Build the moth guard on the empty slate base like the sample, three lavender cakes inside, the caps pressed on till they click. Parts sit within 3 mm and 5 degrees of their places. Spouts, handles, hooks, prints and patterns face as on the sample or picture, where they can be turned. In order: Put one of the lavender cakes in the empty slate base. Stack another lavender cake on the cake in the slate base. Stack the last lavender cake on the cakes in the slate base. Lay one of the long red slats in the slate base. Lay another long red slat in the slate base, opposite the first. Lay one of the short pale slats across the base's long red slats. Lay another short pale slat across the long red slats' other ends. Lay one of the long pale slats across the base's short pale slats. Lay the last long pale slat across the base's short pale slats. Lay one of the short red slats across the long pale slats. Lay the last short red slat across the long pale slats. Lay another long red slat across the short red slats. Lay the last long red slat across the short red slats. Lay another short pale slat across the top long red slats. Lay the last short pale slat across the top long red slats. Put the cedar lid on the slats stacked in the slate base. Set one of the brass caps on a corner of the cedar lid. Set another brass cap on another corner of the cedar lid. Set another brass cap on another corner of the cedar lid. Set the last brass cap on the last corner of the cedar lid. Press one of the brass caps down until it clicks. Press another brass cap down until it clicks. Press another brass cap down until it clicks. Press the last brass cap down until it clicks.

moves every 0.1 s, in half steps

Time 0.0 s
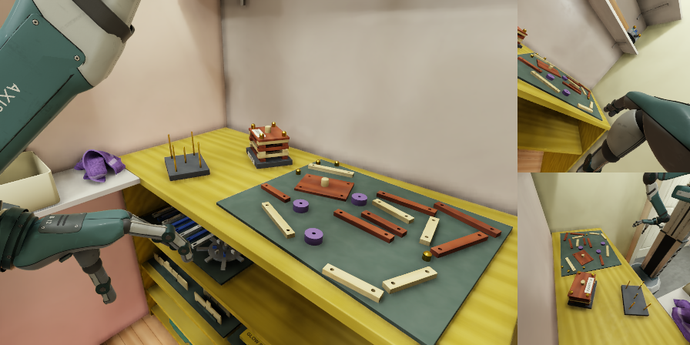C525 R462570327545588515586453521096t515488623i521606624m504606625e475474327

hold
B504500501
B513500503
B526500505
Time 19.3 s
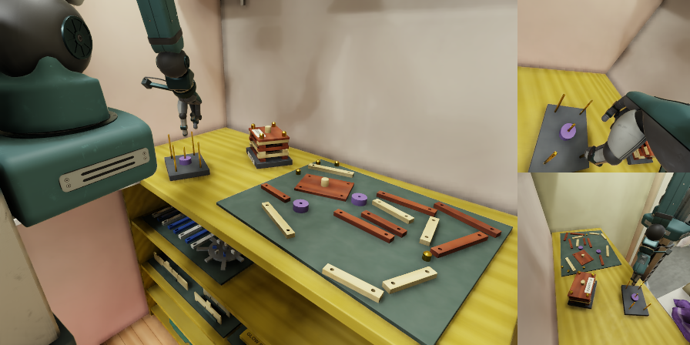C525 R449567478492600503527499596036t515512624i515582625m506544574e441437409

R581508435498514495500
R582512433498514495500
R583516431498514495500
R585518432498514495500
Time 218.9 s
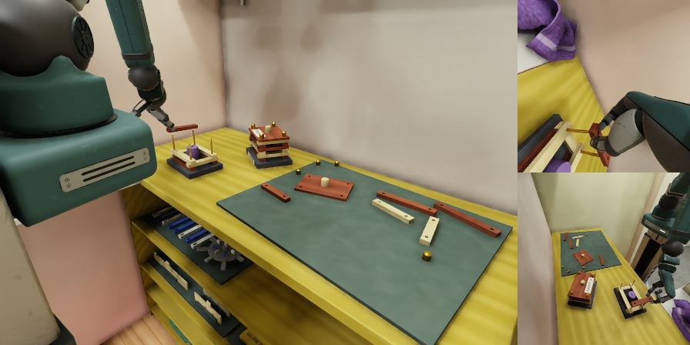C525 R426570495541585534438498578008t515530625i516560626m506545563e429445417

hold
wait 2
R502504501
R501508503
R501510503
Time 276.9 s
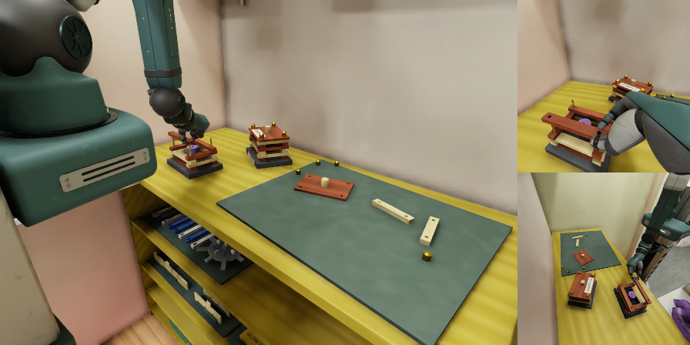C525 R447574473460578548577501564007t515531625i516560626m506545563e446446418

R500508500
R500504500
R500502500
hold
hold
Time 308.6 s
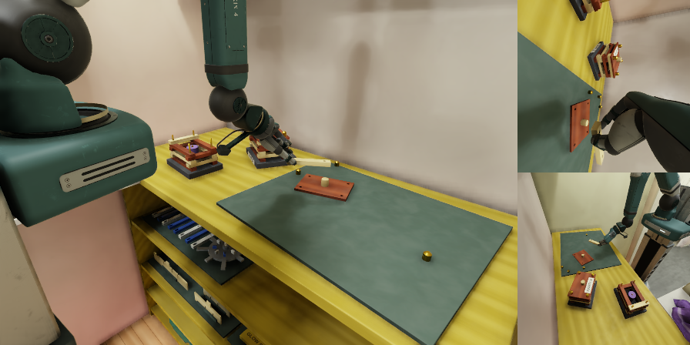C525 R520571426569572494508501600006t516533624i515563626m507544563e477441395

R412476560501472498500
R413474563500472500500
R411476562498470499500
R411476562501470498500
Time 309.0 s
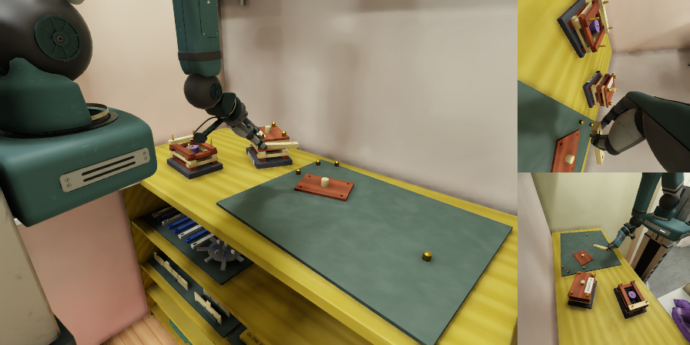C525 R499565440569571510484501599006t516533624i515563626m507544563e465436399

R410478559501470498500
R408482559501470498500
R406486558501470498500
R405492557501470498500
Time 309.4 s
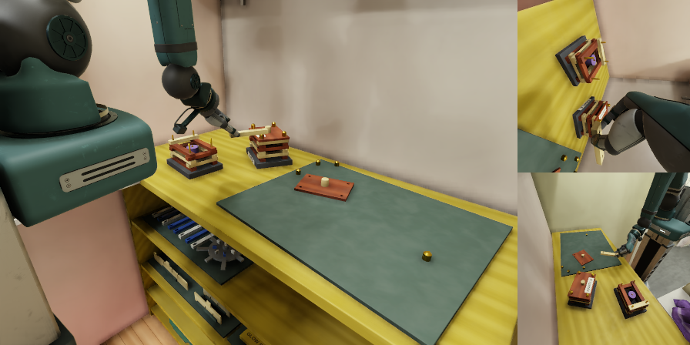C525 R483561451567570523466502594006t516533624i515563626m507544563e453433401

R403496556501470498500
R403500555501470498500
R402500554501472498500
R404502553501472498500
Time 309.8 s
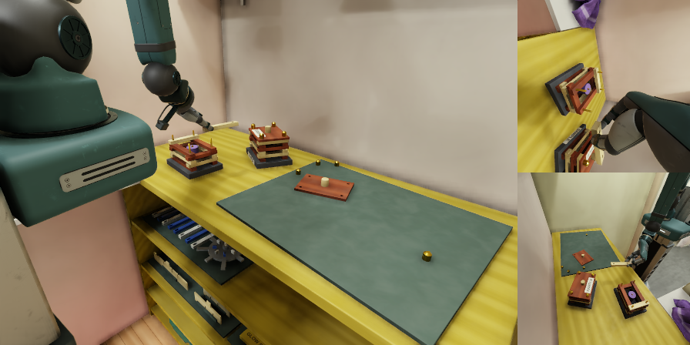C525 R460560464561569539444502583006t516533624i515563626m507544563e443434405

R413514546501476498500
R432528538500482500500
R456542524500490500500
R482548508
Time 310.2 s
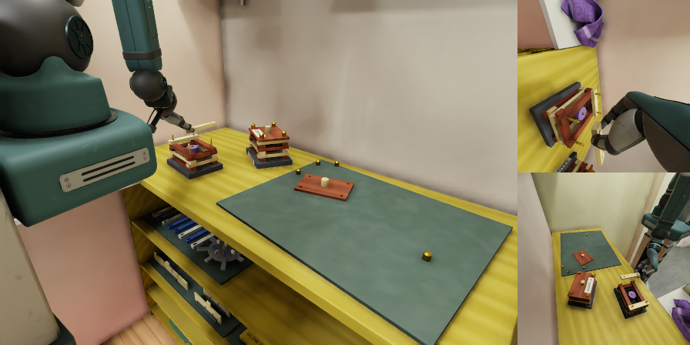C525 R447564471556568547434503575006t516533624i515563626m507544563e437439412

R496538500
R498524499
R497510501500500500500t500508498
R498504499
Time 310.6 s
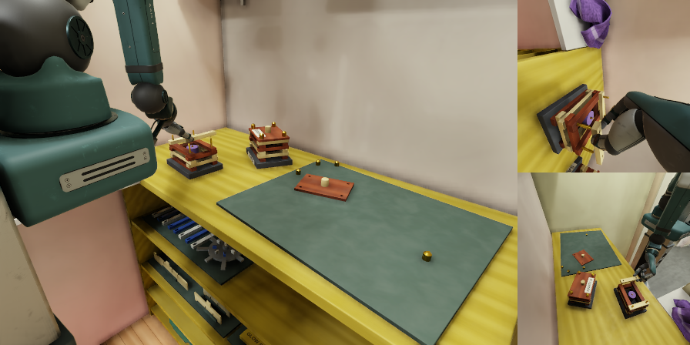C525 R445571472556568547433503575006t516533624i515563626m507544563e437444417

hold
hold
hold
R499502502502500501500
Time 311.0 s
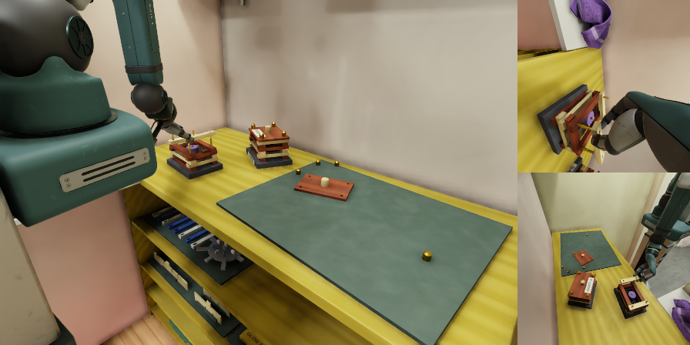C525 R445572472556568547433503575006t515533624i515563626m507544563e437444417

R499504502
R499508502501502503500
R499510502501502503500
R500512500
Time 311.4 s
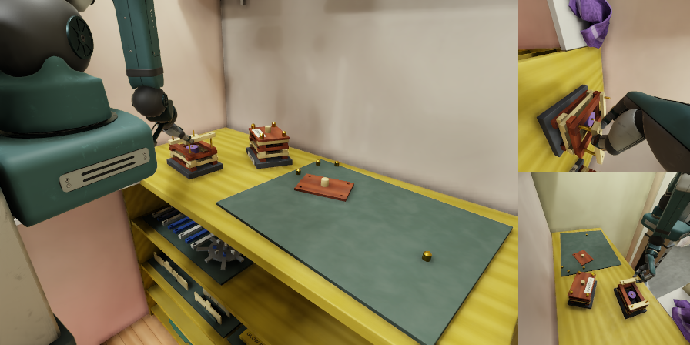C525 R445573472555568548434501575006t515533624i515563626m507544563e437446418

R500512500
R500508500
R500506500
hold
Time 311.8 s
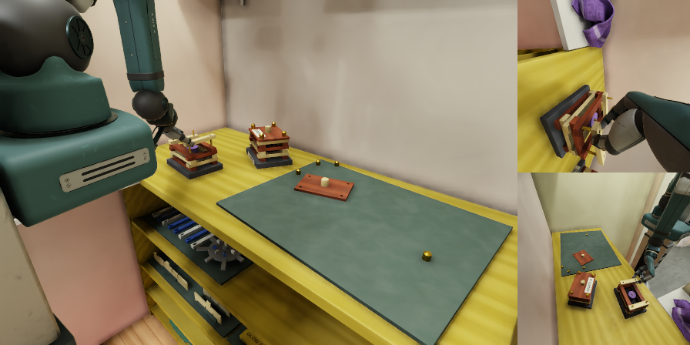C525 R445575472555568548434501575006t515533624i515563626m507544563e437448420

hold
hold
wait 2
R500496500
R500492500
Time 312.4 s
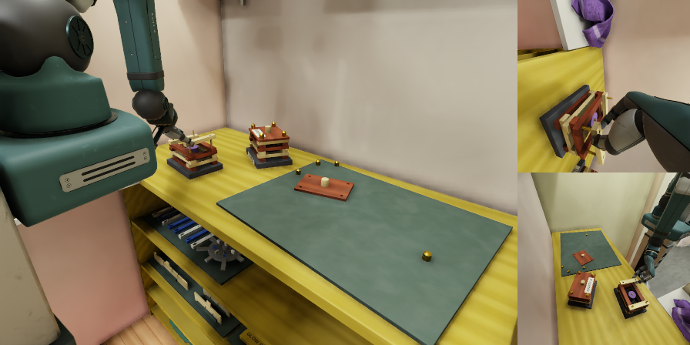C525 R445575472555568548434501575006t515533624i515563626m507544563e437448420

R500488500
R500488500
R501490498
R501492498
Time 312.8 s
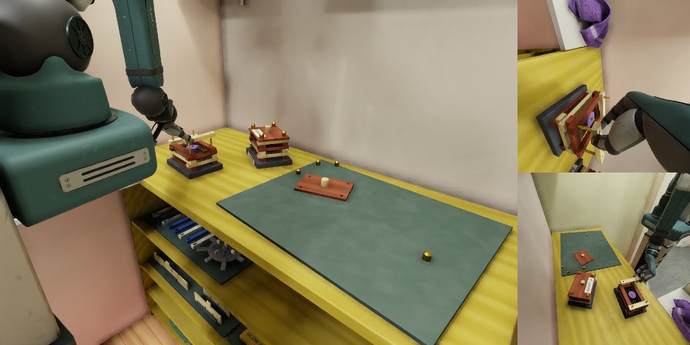C525 R445572472555568548434501575006t515533624i515563626m507544563e437446418

hold
hold
hold
hold
hold
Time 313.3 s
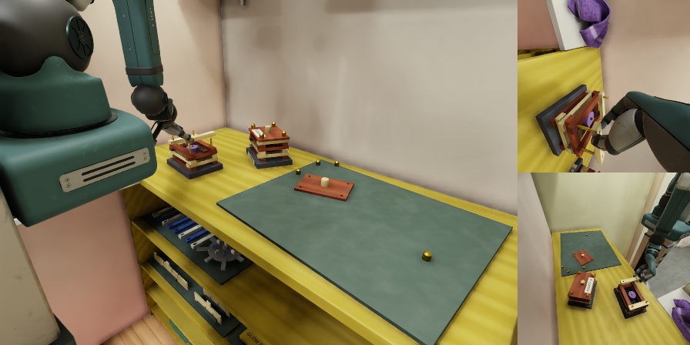C525 R445572472555568548434501575006t515533624i515563626m507544563e437445418

R500502500499502502500
R500506500
R502510501499502502500
R500512500
